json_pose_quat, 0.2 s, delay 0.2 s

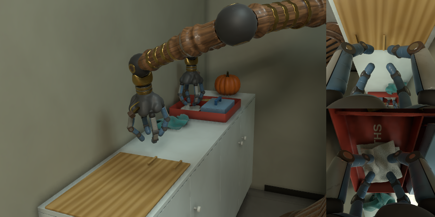R 793 -254 823, 0 3 -100, -72 70 2, 51, tips 0 -35 179, 35 0 179, 0 35 178, -35 0 179. L 676 458 897, 0 -18 -98, 70 70 -13, 52, tips 0 36 179, 36 0 179, 0 -36 179, -35 0 179. Base. Camera 56 1579 1391, 43 -85 -29, -90 -44 -4
{"right": {"position": [0.793, -0.254, 0.823], "rotation": [0.007, -0.389, 0.921, 0.014], "gripper": 0.051, "thumb": [0.000, -0.035, 0.179], "index": [0.035, 0.000, 0.179], "middle": [0.000, 0.035, 0.178], "ring": [-0.035, 0.000, 0.179]}, "left": {"position": [0.676, 0.458, 0.897], "rotation": [0.035, 0.377, 0.922, -0.082], "gripper": 0.052, "thumb": [0.000, 0.036, 0.179], "index": [0.036, 0.000, 0.179], "middle": [0.000, -0.036, 0.179], "ring": [-0.035, 0.000, 0.179]}, "base": [0.000, 0.000, 0.000]}

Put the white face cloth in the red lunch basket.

{"right": {"position": [0.793, -0.245, 0.798], "rotation": [0.000, -0.389, 0.921, 0.001], "middle": [0.000, 0.036, 0.179]}, "left": {"position": [0.676, 0.457, 0.897], "ring": [-0.036, 0.000, 0.179]}}
